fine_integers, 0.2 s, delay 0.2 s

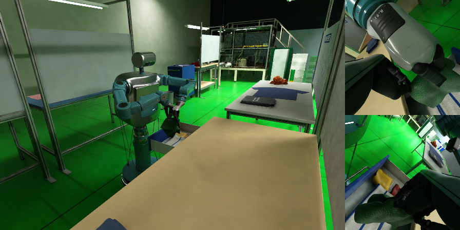R 398 -32 923, 0 0 -100, -1 100 0, 2, tips 15 34 124, 21 50 125, 8 51 125. L 473 -40 923, 0 0 -100, -12 99 0, 0, tips 16 -34 124, 21 -48 125, 4 -45 124. Base. Camera 1273 -1093 1435, -59 74 -34, 79 61 -3
39839,-3212,92280,-229,31408,-64,154,1491,3397,12435,2146,5028,12526,829,5074,12474,47274,-4009,92290,1845,-31337,-57,0,1561,-3426,12423,2134,-4811,12490,444,-4523,12436,0,0,0

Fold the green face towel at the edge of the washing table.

38115,-4999,86877,-231,31418,-66,0,2046,7258,10512,1820,2543,11139,470,3902,11770,45453,-5850,86871,1835,-31337,-27,0,2042,-7240,10482,1710,-2230,10965,538,-3426,11713,5,-26,0
